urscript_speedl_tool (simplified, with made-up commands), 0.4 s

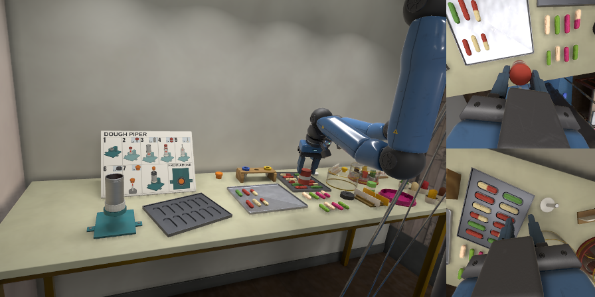R 543 390 1425, -25 94 23, 69 0 73, 32. L 358 331 1009, 0 96 28, 100 0 1, 44. Base. Camera 1298, 2 26 97, 100 -9 0

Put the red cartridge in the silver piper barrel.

right: speedl(in_tool([0.064, 0.167, 0.023, -0.11, 0.00, 0.28]), a=5)
right: rq_move(169)
left: speedl(in_tool([0.124, -0.100, -0.101, 0.04, 0.00, -0.13]), a=5)
left: rq_move(146)
set_base([0.000, 0.000, 0.000])
